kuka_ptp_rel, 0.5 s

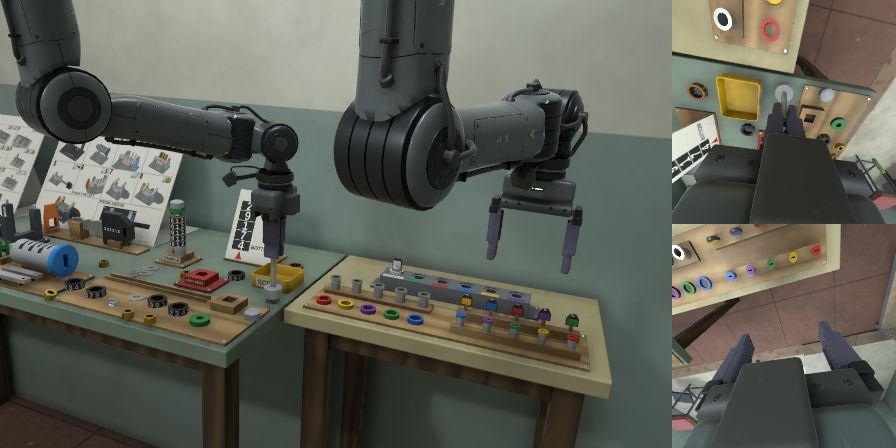R joints -4 -2 16 103 -2 -99 -14, 394 -345 993, 0 0 -100, 0 -100 0, 94. L joints 4 1 -17 81 -26 -84 -44, 418 111 908, 0 0 -100, -100 -5 0, 9. Torso joints 677. Base. Camera -416 -399 1244, 87 40 -27, 43 -90 5

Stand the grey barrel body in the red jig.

L: PTP_REL {A1 -0.91, A2 -1.12, A3 1.62, A4 3.43, A5 -0.39, A6 -3.25, A7 0.46}
L: GRIP(0.4)
